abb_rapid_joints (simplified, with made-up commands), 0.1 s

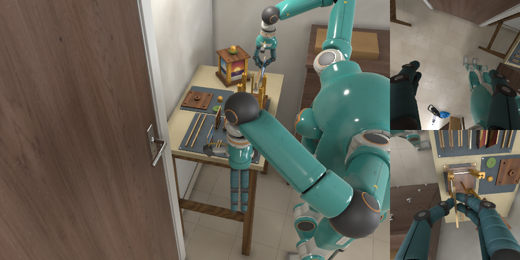R joints 70 134 -60 130 -67 76 -148, 264 -467 260, 5 -7 -100, 97 -25 6, 0, tips 0 -8 145, 12 8 147, -12 8 146. L joints 110 90 -61 98 -65 115 -49, 398 351 417, 0 -1 -100, 0 -100 1, 126, tips 0 75 145, 12 -74 147, -12 -74 147. Torso joints 465. Base. Camera 430 936 1111, 9 -74 -66, -100 -7 -5
T_ROB_R: MoveAbsJ [70.5,134.1,-59.8,129.7,-67.2,75.7,-147.8], v10, fine, tool0;
T_ROB_R: g_MoveTo 0.0;
T_ROB_R: Set_thumb [0.0,-7.8,145.0];
T_ROB_R: Set_index [11.5,7.7,146.6];
T_ROB_R: Set_middle [-11.5,8.5,146.2];
T_ROB_L: MoveAbsJ [110.3,89.9,-61.1,98.4,-65.1,115.1,-48.9], v10, fine, tool0;
T_ROB_L: g_MoveTo 126.1;
T_ROB_L: Set_thumb [0.0,75.1,145.4];
T_ROB_L: Set_index [11.5,-74.0,146.6];
T_ROB_L: Set_middle [-11.5,-74.0,146.6];
Set_torso [465.1];
Set_base [0.0,0.0,0.0];

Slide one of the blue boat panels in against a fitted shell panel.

T_ROB_R: MoveAbsJ [69.1,134.9,-63.5,130.6,-69.8,71.4,-148.8], v150, fine, tool0;
T_ROB_R: Set_thumb [0.0,4.2,139.0];
T_ROB_R: Set_index [11.5,-2.8,141.9];
T_ROB_R: Set_middle [-11.5,-0.6,142.1];
T_ROB_L: MoveAbsJ [110.4,90.0,-61.1,98.4,-65.1,115.2,-48.9], v10, fine, tool0;
Set_base [-0.1,0.1,0.0];
